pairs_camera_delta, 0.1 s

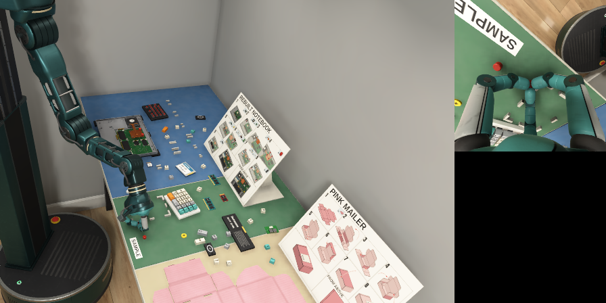R -318 267 1456, -14 78 61, -53 -58 62, 7, tips 0 -10 136, 10 6 136, -11 7 136. Base. Camera 1139, 14 -78 -61

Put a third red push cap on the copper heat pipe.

position x=-1 y=+1 z=+1 rotation rx=+0.0 ry=+0.0 rz=+0.1 grip=-7 thumb thumb_x=+0 thumb_y=+1 thumb_z=-1 index index_x=-4 index_y=-3 index_z=-3 middle middle_x=+4 middle_y=-2 middle_z=-3 | base forward=+0 left=+0 turn_left=+0.0
